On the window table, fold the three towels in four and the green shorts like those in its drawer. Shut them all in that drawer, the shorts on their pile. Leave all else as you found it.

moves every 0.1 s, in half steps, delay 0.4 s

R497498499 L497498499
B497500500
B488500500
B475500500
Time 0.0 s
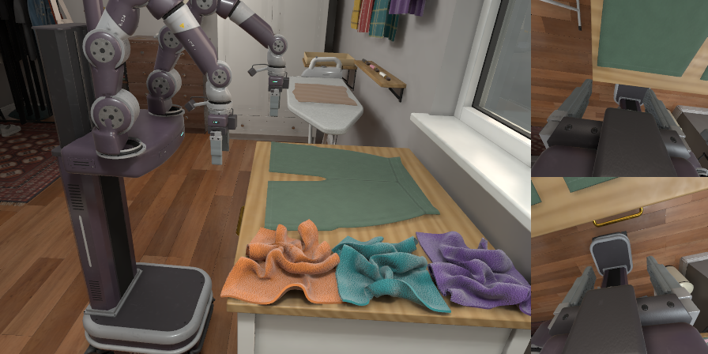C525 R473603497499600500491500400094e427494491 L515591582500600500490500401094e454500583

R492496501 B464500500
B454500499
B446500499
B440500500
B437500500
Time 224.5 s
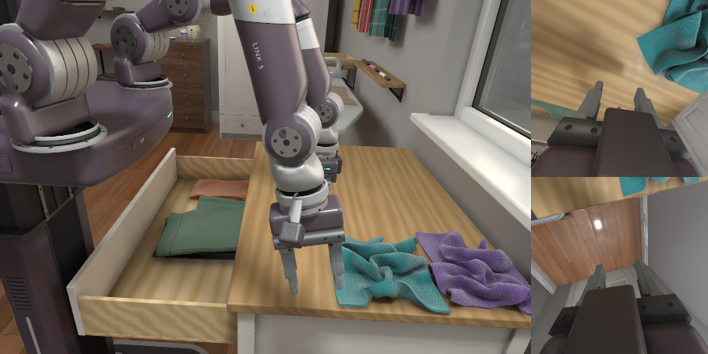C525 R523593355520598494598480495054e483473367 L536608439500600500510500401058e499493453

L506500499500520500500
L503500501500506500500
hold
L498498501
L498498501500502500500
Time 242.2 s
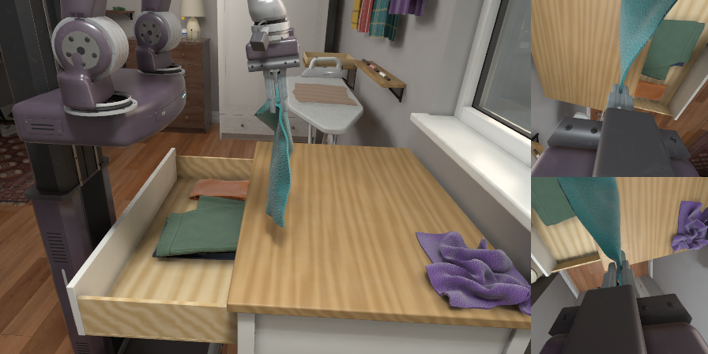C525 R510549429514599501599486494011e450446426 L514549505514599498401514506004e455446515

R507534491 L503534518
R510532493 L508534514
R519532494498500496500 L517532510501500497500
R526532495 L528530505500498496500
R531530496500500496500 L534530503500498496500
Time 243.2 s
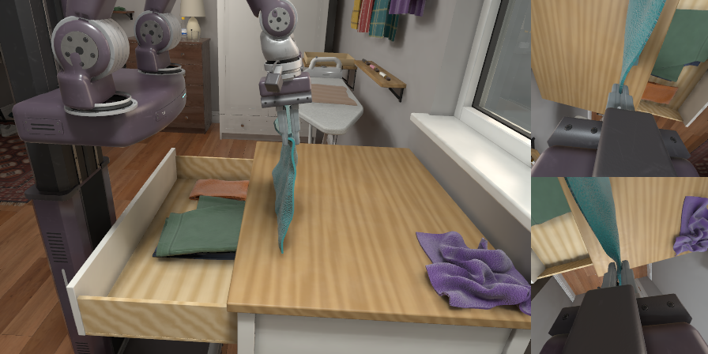C525 R518565426516599501599484494011e464453425 L523565511516599499401516506004e469453516

R536520498 L537520499499500494500
R536518498500500496500 L537518499
R539518499499500494500 L537518499500500496500
R537520499 L536520498502500495500
R536520498500500496500 L536522498499500494500
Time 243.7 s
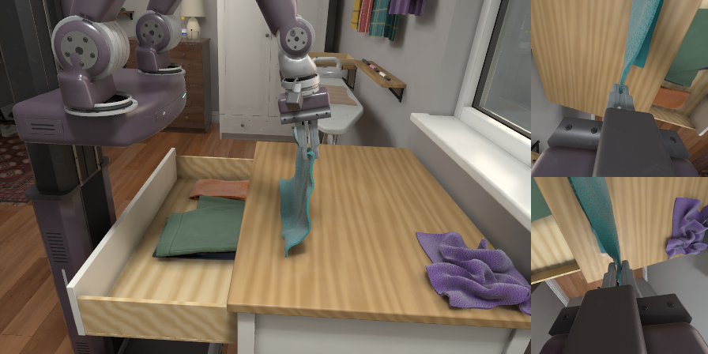C525 R528572425520598500598480494011e473459425 L533572511520598498402520506004e479459515

R536522498499500494500 L536522498499500494500
R534522498499500494500 L534522498
R532524497500500496500 L532524499500500496500
R532526497500500496500 L532526499499500494500
R532526499499500494500 L532526499499500494500
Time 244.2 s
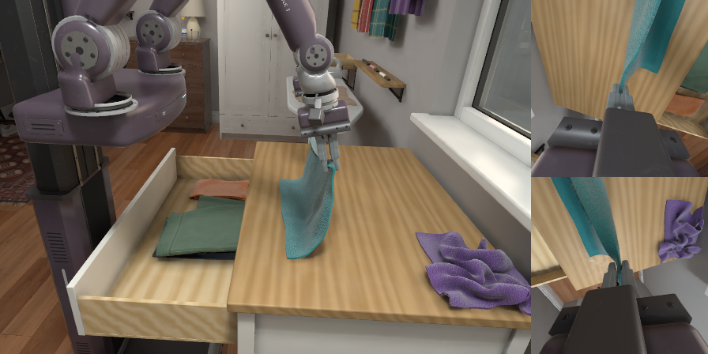C525 R539578424523597500597477494011e481467424 L544578510524597498403524506004e486466515

R532526499499500494500 L532526499499500494500
R530526498500500496500 L530528498
R530528498500500496500 L530528498500500496500
R530530498499500494500 L530528498499500494500
R528530499499500494500 L528530499499500494500
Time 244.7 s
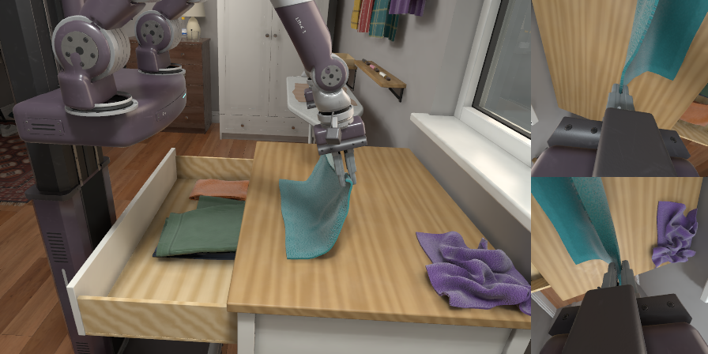C525 R549586424528596500596473495011e488475424 L553585510527596498404527506004e493475515

R525528498500500496500 L526530500499500494500
R523526499500500496500 L523526499
R519524498500500496500 L520522500500500496500
R513518499500500496500 L513518501
R508510499 L506512499
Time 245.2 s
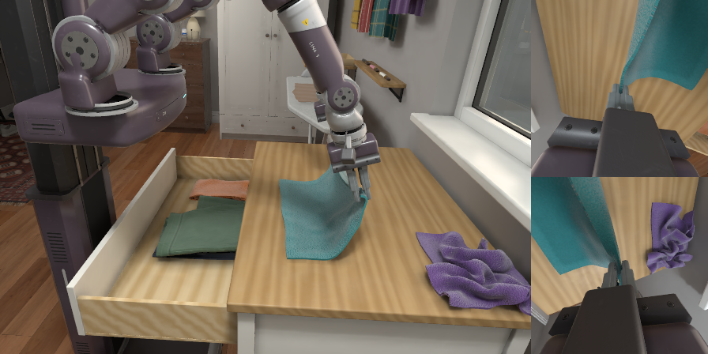C525 R557594423531595500595469495011e494484424 L562594509531595498405531506004e499484514

R502504499 L502504499499500498500
R500500500
hold
hold
hold
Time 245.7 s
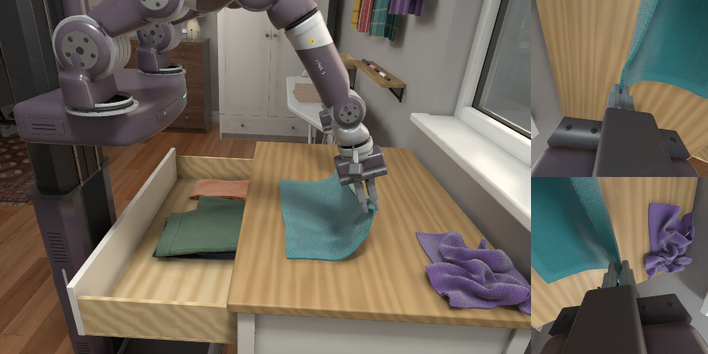C525 R562600423534594500594466494011e497492424 L567600509533594498406534506004e503491514

R489498500499500498500 L489498500501498497500
R480498500500500496500 L478498501500498496500
R474496500499498494500 L466498502499500494500
R468498501499498492500 L459498500499500492500
R466500502499500492500 L459498500499498492500
R468500501499498492500 L460500502499498492500
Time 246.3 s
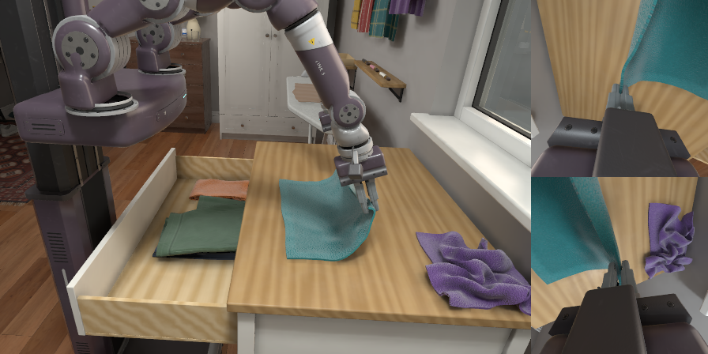C525 R561600423534594500594466494011e497491424 L566600509534594498406535505004e503491514

R468502503499498492500 L461502501499498492500
R468502501501498491500 L461502501499498492500
R470502500501498491500 L461502501499498492500
R468506503499500492500 L461504499500498489495
R468510503499500492500 L461510499500500489500
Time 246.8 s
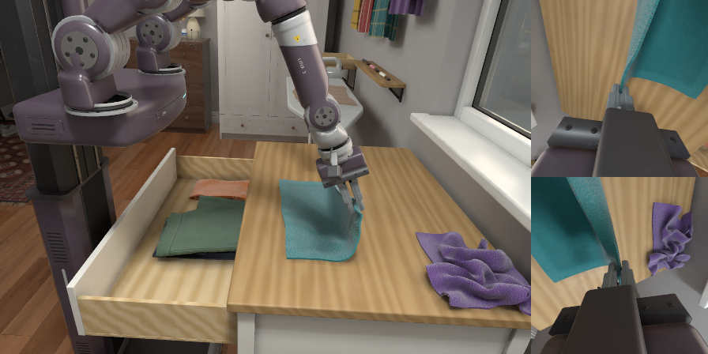C525 R554600423541591500591459496011e494487424 L556600510541591497409541504004e499486514

R470512500500498489500 L461514501498500490500
R471518499500498489500 L464518502498498490500
R472522501500498489500 L464520502498498490500
R470522502500498489500 L464520502498498490500
R470522502500498489500 L466520502499498487500
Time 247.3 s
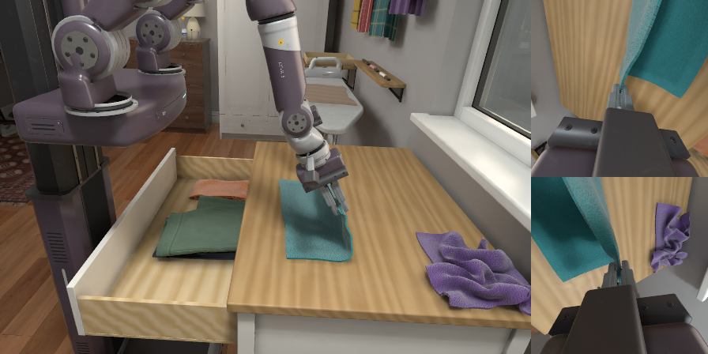C525 R545602424549587500587451497011e492486424 L546602510549587497413549502003e496485514

R472520501500500489500 L465522500499500487500
R474520500500500489500 L468522501498500490500
R474524500498498490500 L468522501498498490500
R474526500498498490500e520538502 L468524501497498488500e501524497
R475524502500500489500 L470524502499500487500e508548499
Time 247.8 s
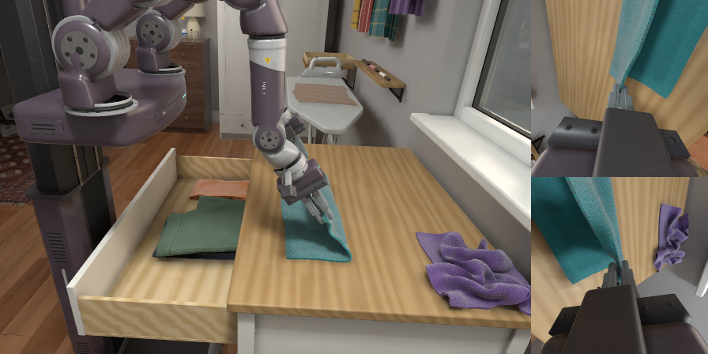C525 R538608424557582500582443499011e493492424 L537608511557582496418557500003e497491514

R475526502500500489500 L470528502500500489500e515552500
R477528501500500489500 L470528502498500490500
R478526501501500491500 L472526501498500490500
R480524500501500493500 L476524499501500491500
R483522501499500494500 L478522501499500494500
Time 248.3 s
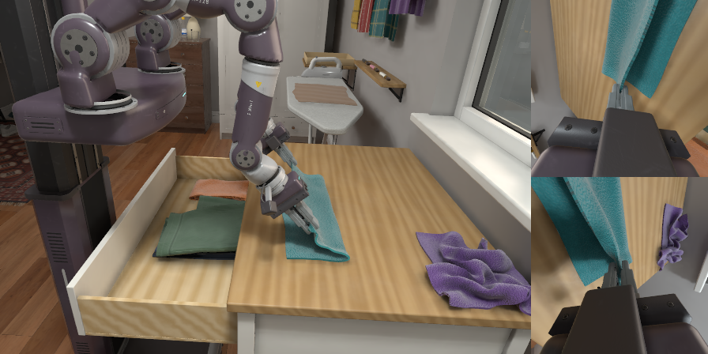C525 R531615424565576500576435500011e496501424 L528614511565576495424565498003e498502514

R487518501500500496500 L485516500500500496500
R491512499500500496500 L489512500
hold
L496500502499500498500
R498498501
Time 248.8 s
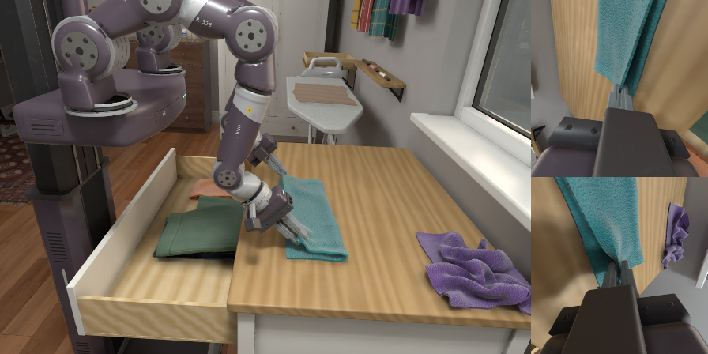C525 R526622425571571500571429500011e496513425 L522622512571570495430571498003e499515514

hold
hold
hold
R496496500500500500510 L497496499500500500510
R491494499500500500521 L497494499500500500521
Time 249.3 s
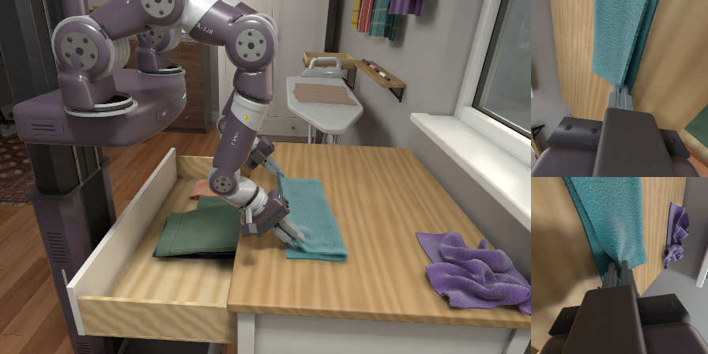C525 R525624425572569500569428500011e496516424 L520624512572569495431572498003e499518514

R487490501 L494492501
R485488500500500500510 L491490499500500500506
R480486500 L487490499
R471488499500500500507 L482488499500500500505
R465484500 L476484499
R461478499 L471480499500500500505
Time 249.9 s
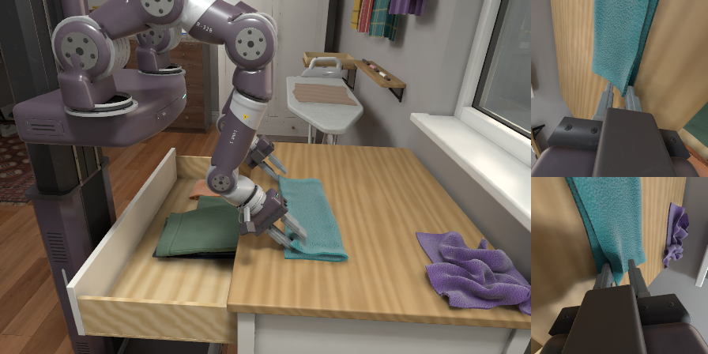C525 R524623425572569500569428500032e496515425 L520623512572569495430572498024e499517514

R467472499 L471474499
R478468501 L478470501
R487480501 L489478500
hold
R500498500
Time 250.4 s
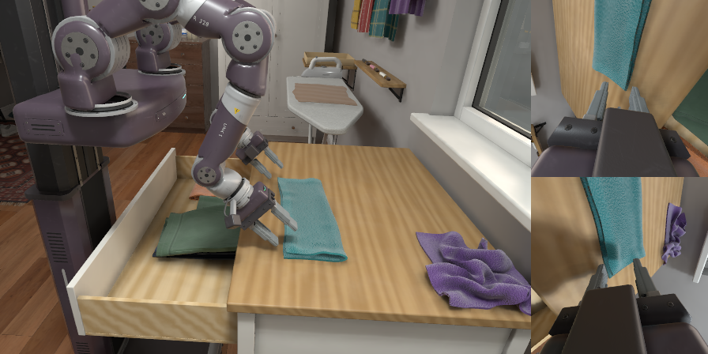C525 R516618425572569500569428500049e494512425 L515619512571570495430571498040e498515513

hold
hold
hold
R500492500504504505503 L500492500498498501500
R504484500509508507506 L503484501495494504504
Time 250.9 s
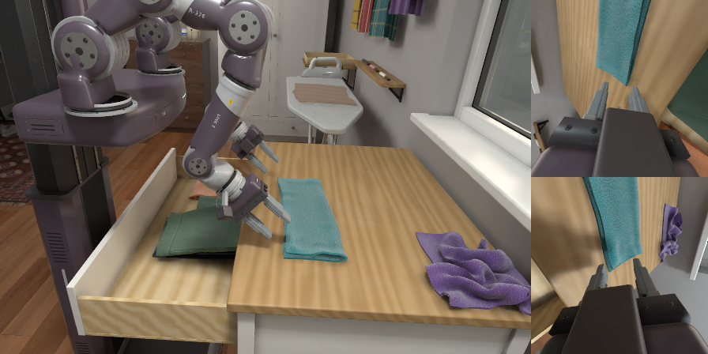C525 R513614425572569500569428500049e493509425 L512615512571570495430571498040e497512513

R508478503514514512500 L508476503492492508500
R509476505516518513500 L511474504491490510500
R509478507520520511500 L511476506491488510500
R508484508521520508500 L511478506491486508500
R504492509520520507500 L509484507490484507500
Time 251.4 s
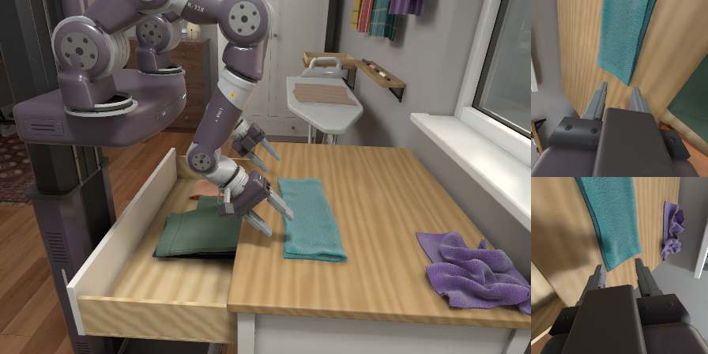C525 R514612425569572501572431493055e493506424 L513613512570571495429570494044e497509513

R503496512520520507503 L510488509489484505503
R503498512519522505500 L508490509491486504500
R503496512519522505500 L508490508491486504500
R503496512519522505500 L509490507490484502500
R503498512519522505503 L509490507490484502500
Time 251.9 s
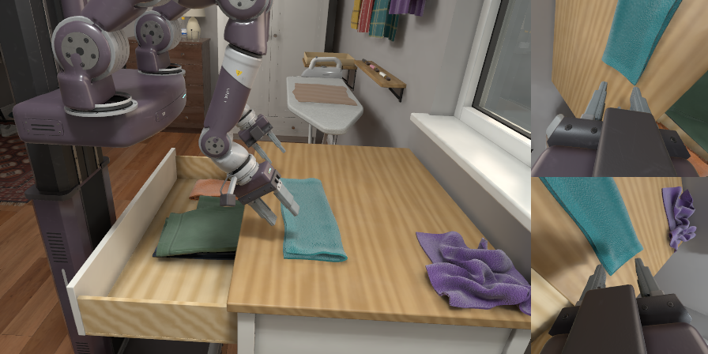C525 R516608427563578502574441467055e492496426 L516608513565576497425563478044e496498515

R505498511519522505500 L508492508491484504500
R502496510519522505500 L508492509489484505500
R502496510519522505500 L510490509490484502500
R503496512519522505500 L509490507490486502500
R505496511519522505500 L508492508490486502500
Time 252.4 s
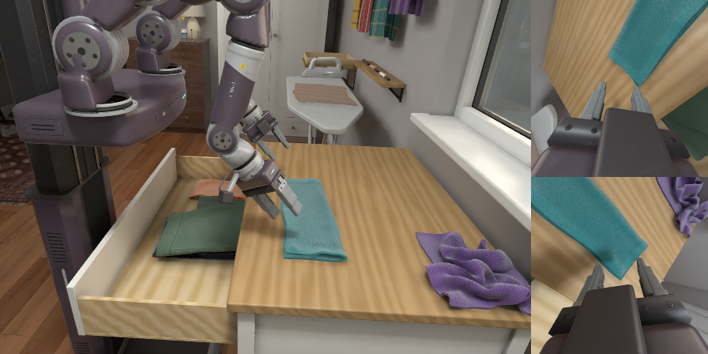C525 R518608430560580503566453442061e492493429 L519605516562578498427557462047e495493516

R503498512518522506503 L508492508491484504503
R503498512518522506500 L508490508491484504500
R502498510518524506500 L508490508490484502500
R502496510518524506500 L509490507490484502500
R503496512518522506500 L509490507491484504500
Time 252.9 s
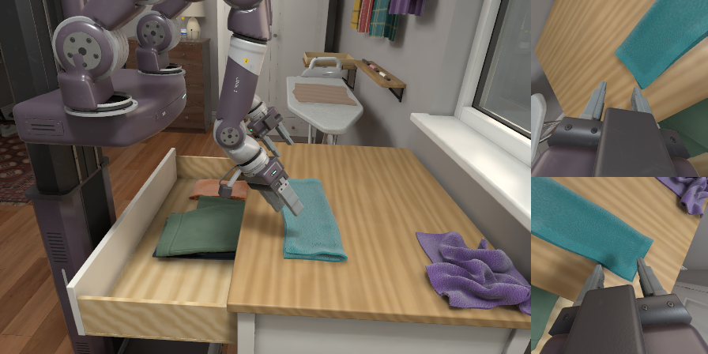C525 R519608433557582505553468421061e491491430 L522604518560580500432550446047e495489518

R503498512518522506500 L508490509491484504500
R502498510518524506503 L508490508490484502500
R502496510518524506500 L509490507492484501500
R503496512518524506500 L509492507492484501500
R503498512516524506500 L508492508490484502500
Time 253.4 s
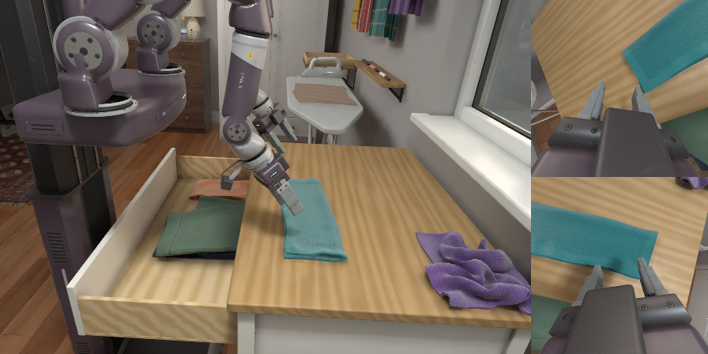C525 R520607436554584507535485407064e491489433 L525601520557582501440542432050e494485520

R504498509516524506500 L508490508491484504503
R502496510516524506500 L510490509491484504500
R503496512516524506504 L509490507492484501500
R507500517515524509500 L508490508492484501500
R509504522512520512504 L508490508490484502500
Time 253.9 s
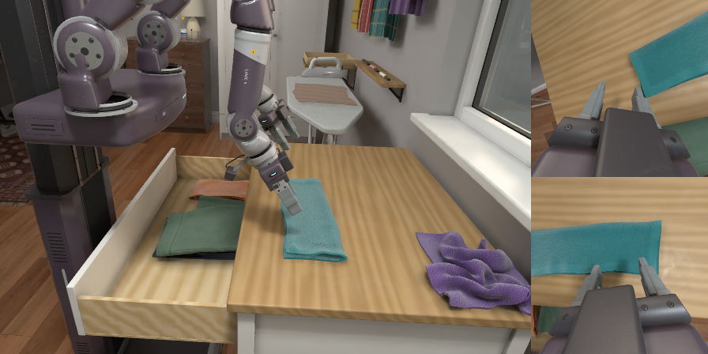C525 R522607439551586508512502401067e490488434 L527599522555584502451534420051e493482521

R513510531504508520500 L509490507490484502500
R519514540498496527503 L508490508493484503500
R521516543495492528500 L508492509493484503500
R520516541492490527504 L510490509492484501500
R520516541492490527500 L509490507492484501500
